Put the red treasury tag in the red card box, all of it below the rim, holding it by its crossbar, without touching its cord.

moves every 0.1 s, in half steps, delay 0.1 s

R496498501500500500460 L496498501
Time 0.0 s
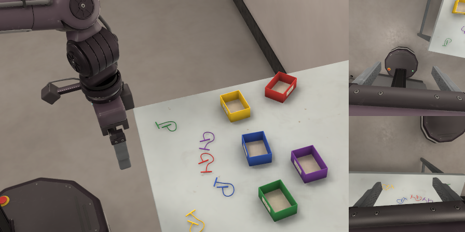C545 R456679415500600500469500595110e390586388 L448651520500600500531500405110e374560555

R503504504501498496460
R512512508505494491460
R521522515507488484500
R532532519510484478460
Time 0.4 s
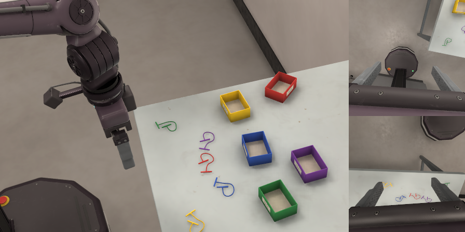C545 R458681416504600503465499594097e389587387 L448651520500600500531500405110e374560555

R536540522512480474460
R541544523510476474460
R543544523506474475473
R545546524502474477500 L498500502
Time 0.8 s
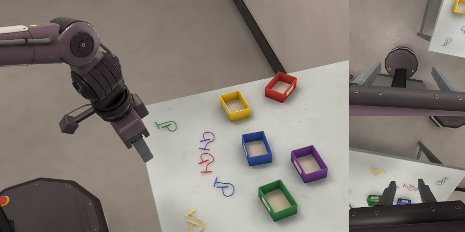C545 R467690421521597513450500587040e388594383 L448651520500600500531500405110e374560555

R545546524499470482500
R544546521496468487500
R542540519490468492500
R538534518487466496500
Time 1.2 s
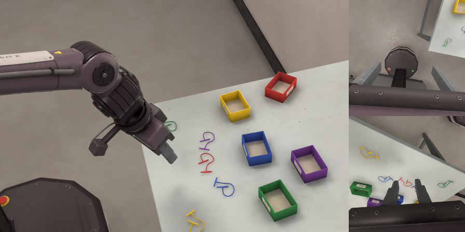C545 R477701426529594517432508573034e395604381 L448651520500600500531500405110e374560555

R531526505488472500500
R521520502491478504500e528664507
R513516506491478506500e533640525
R515510514489474506500e545596537
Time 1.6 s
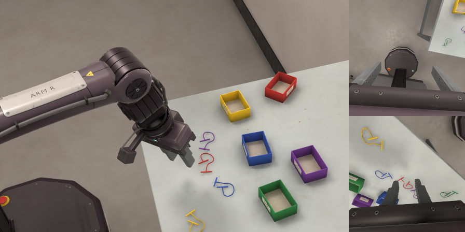C545 R485707428525596516418512556034e403631380 L448651520500600500531500405110e374560555

R516510511487474508500e551546536
R518508511487474508500e552504529
R517504505489476508500e549484526
R514502501491476508500e547472524
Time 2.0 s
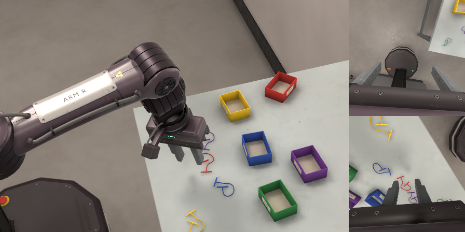C545 R488710430517598512409511539034e413643387 L448651520500600500532500405110e374560555

R514502501492474510500e547464526
R516500499490474510500e550462532 L496498501
R518496499492472510500e547466534
R516494499492474510500e541472535
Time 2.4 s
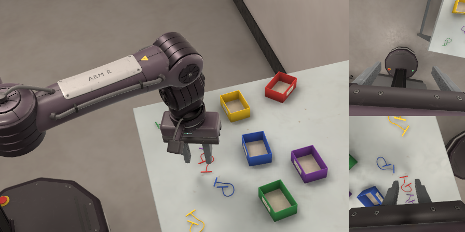C545 R493711430506600506402505517034e422635392 L448651520500600500531500405110e374560555

R512496500493478507500e536474532
R508496499497484505500e527480524
R504496499498490502500
R498498500
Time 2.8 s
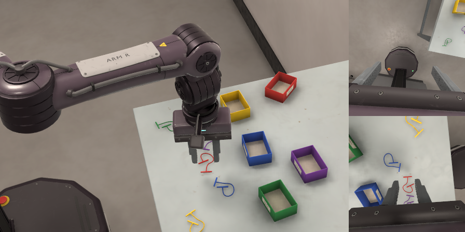C545 R496710429500600503400500502034e429629398 L448651520500600500531500405110e374560555

hold
hold
hold
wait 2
R494496503
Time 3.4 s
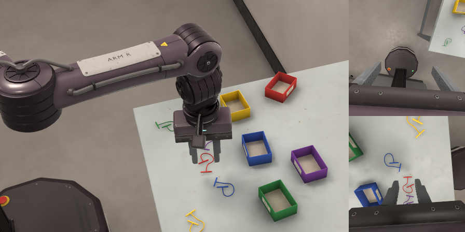C545 R496710429500600503400500501034e430629399 L448651520500600500531500405110e374560555

hold
R496496503
hold
hold
R496514501500502500500e505498505
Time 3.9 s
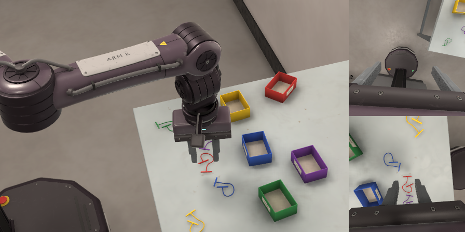C545 R496710430500600503400500501034e430629399 L448651520500600500531500405110e374560555

R496532501e510498508
R496540501498502500500e512500512
R496540501498504498500e508502509
R498532502e510506508
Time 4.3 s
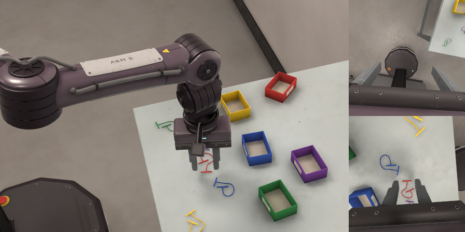C545 R495717429500600502400499502034e430628400 L448651520500600500531500405110e374560555

R498520502
R496514501
R496512501
hold
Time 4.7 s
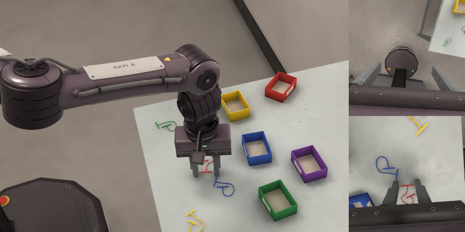C545 R496722430500600502400500503034e431630400 L448651520500600500531500405110e374560555

hold
hold
R498502500500500500487
R498500500
hold
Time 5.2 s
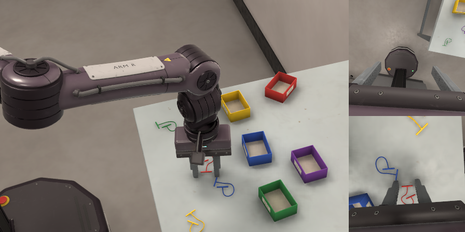C545 R496722430500600502400500503034e431630400 L448651520500600500531500405110e374560555

hold
R496498501500500500495
hold
hold
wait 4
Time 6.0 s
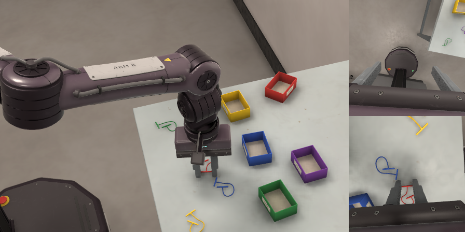C545 R495722430500600502400500503024e431630400 L448651520500600500531500405110e374560555

hold
R496500501
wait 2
R498482500
R498464500
R496448501e498474498
R496436503502498498500e495464497
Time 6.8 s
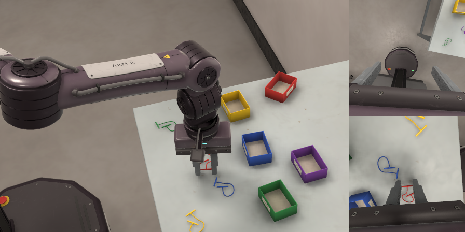C545 R496719429500600502400500503024e430629400 L448651520500600500531500405110e374560555

R498428500501498496500e493460495
R498424502501496494500e491460494
R504414509501494492500e491454497
R513408518500492490500e497448507
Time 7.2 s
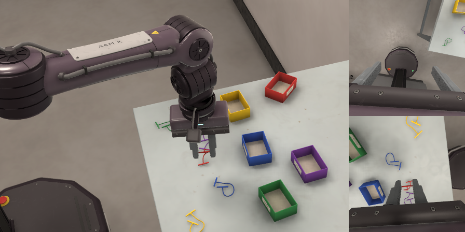C545 R496704429503600503400503501024e428620397 L448651520500600500531500405110e374560555

R534424541500492490500e517458527
R554448562502490487500e534472545
R568476575501490486500e545486557
R575496580501490484500e546494563
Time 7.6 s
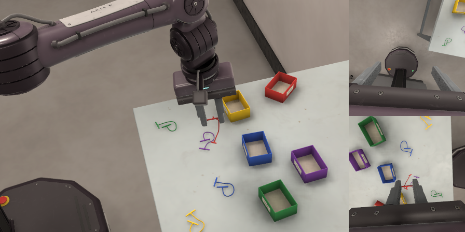C545 R503688438511599505401512495024e430611402 L448651520500600500531500405110e374560555

R577504580501490482500e545498567
R577504578502490479500
R575504580502492479500
R573504580500492480500
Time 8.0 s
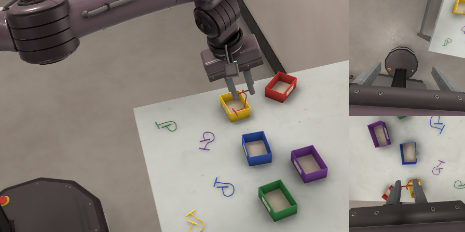C545 R521688456523597507404524487024e439610416 L449651520500600500531500405110e374560555

R569506581500490480500
R563506578501492482500
R552504566501494484500
R544502551500496488500
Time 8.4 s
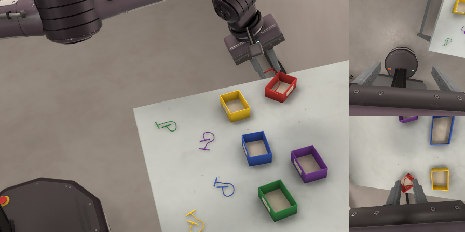C545 R536690473536593510409537481024e446613432 L448651520500600500531500405110e374560555

R531500535501498492500
R516500523501498494500
R506500511
R499498504
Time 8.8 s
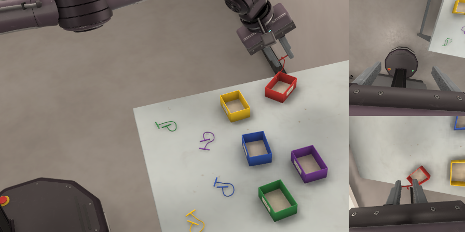C545 R544690482542590511412543479024e448616442 L448651520500600500531500405110e374560555

hold
hold
hold
hold
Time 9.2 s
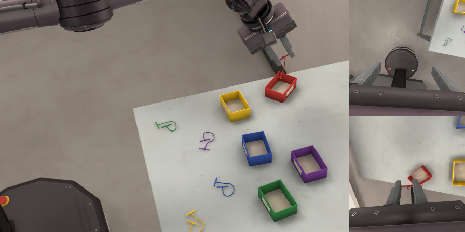C545 R545690483542590511412543479024e448616443 L448651520500600500531500405110e374560555

hold
hold
hold
hold
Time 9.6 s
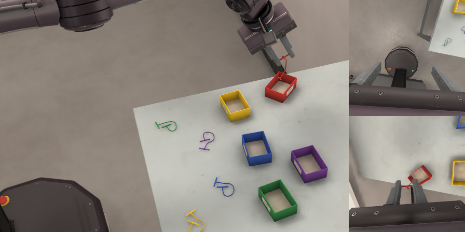C545 R545690483542590511412543479024e448616443 L448651520500600500531500405110e374560555

hold
R496516501
R494536501498500500500
R492546501498502500500
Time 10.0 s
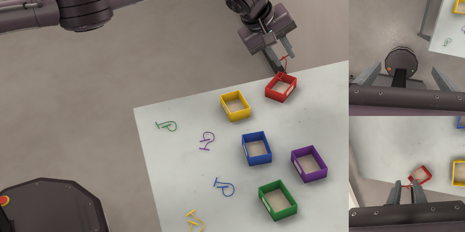C545 R545692483542590511412543479024e448617443 L448651520500600500531500405110e374560555

R492550503
R487548508
R484544513
R490536512
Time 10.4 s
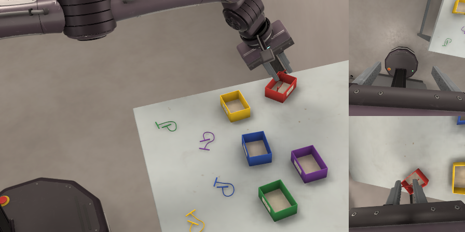C545 R544703484542590510412543480024e449622444 L448651520500600500531500405110e374560555

R499528508
R501522504
R498516502
R496508501
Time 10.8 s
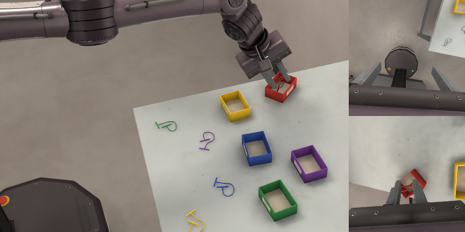C545 R543710485542590510412543480024e449627446 L448651520500600500531500405110e374560555

hold
hold
hold
hold
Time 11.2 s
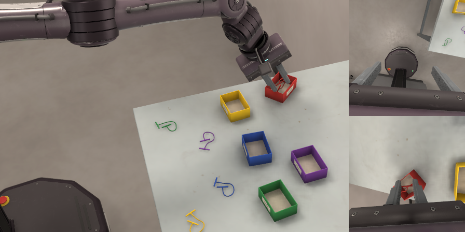C545 R543712485542590510412543480024e449628446 L448651520500600500531500405110e374560555

hold
hold
hold
hold
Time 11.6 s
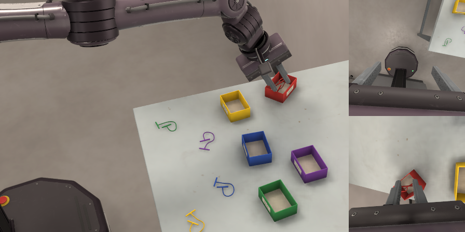C545 R544712485542590510412543480024e449628446 L448651520500600500531500405110e374560555

hold
hold
hold
hold
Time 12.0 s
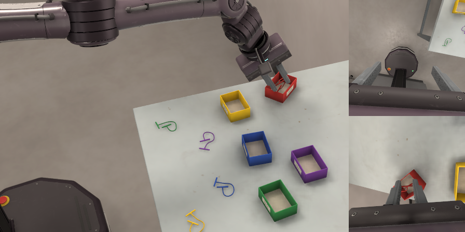C545 R544712485542590510412543480024e449628446 L448651520500600500531500405110e374560555

hold
hold
hold
hold
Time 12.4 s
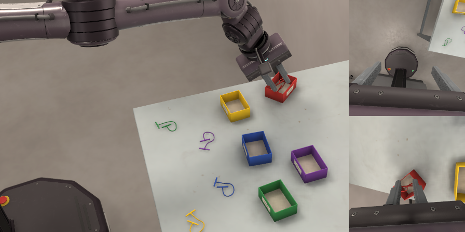C545 R544712485542590510412543480024e449628446 L448651520500600500531500405110e374560555

hold
hold
hold
hold
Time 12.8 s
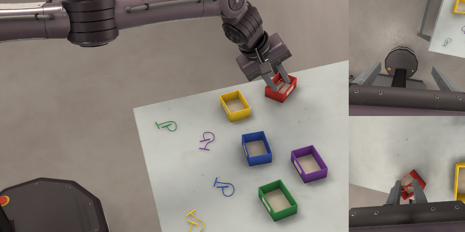C545 R544712485542590510412543480024e449628446 L448651520500600500531500405110e374560555

hold
hold
R496496501500500500510
R496496501500500500505
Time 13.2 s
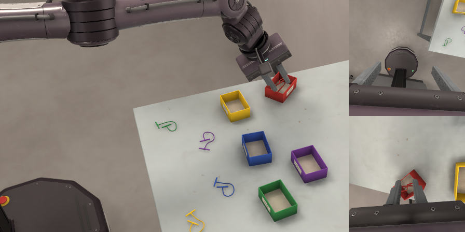C545 R544712485542590510412543480024e449628446 L448651520500600500531500405110e374560555

hold
hold
hold
hold
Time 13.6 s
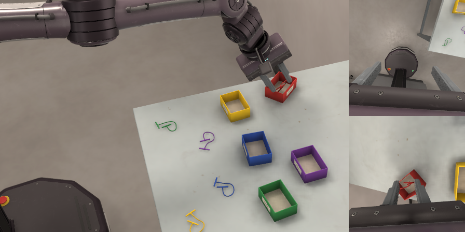C545 R544712485542590510412543480034e449628447 L448651520500600500531500405110e374560555

hold
hold
hold
hold
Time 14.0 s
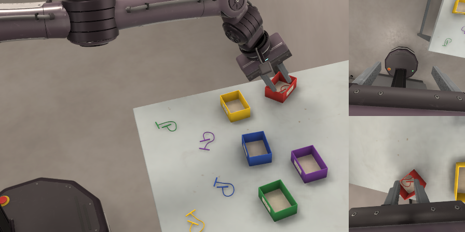C545 R544712485542590510412543480029e449628447 L448651520500600500531500405110e374560555

hold
hold
hold
R496482499
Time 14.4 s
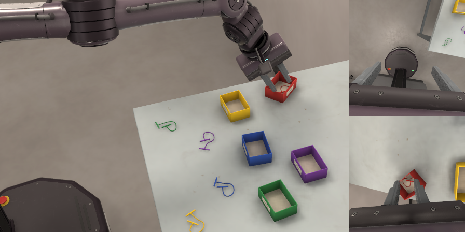C545 R544712485542590510412543480029e449628447 L448651520500600500531500405110e374560555

R496462499
R494440501
R494426501
R496418501
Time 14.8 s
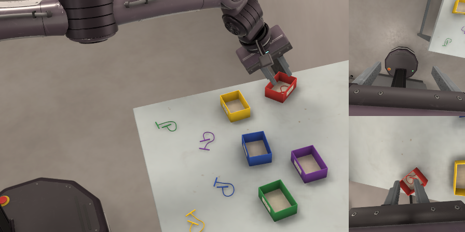C545 R544704485542590510412543480029e449624445 L448651520500600500531500405110e374560555

R494424501e498464511
R494444501e498472513
R496464501
R496482501
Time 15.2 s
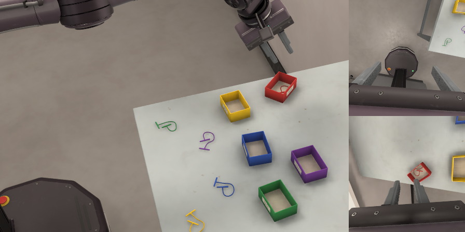C545 R543689485542590510412543480029e448615444 L448651520500600500531500405110e374560555

hold
hold
hold
hold
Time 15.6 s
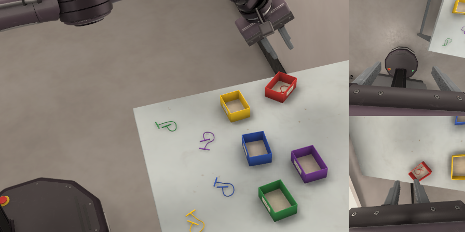C545 R544687485542590510412543480029e448614444 L448651520500600500531500405110e374560555

hold
hold
hold
hold
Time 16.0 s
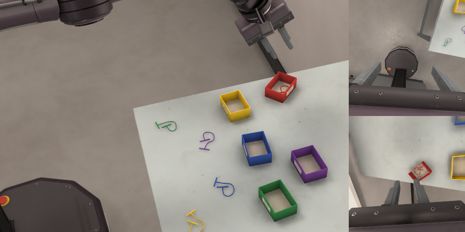C545 R544687485542590510412543480029e448614444 L448651520500600500531500405110e374560555

hold
hold
hold
hold
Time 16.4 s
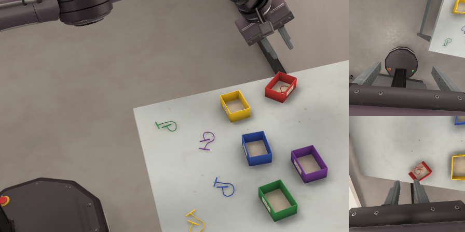C545 R544687485542590510412543480029e448614444 L448651520500600500531500405110e374560555

done
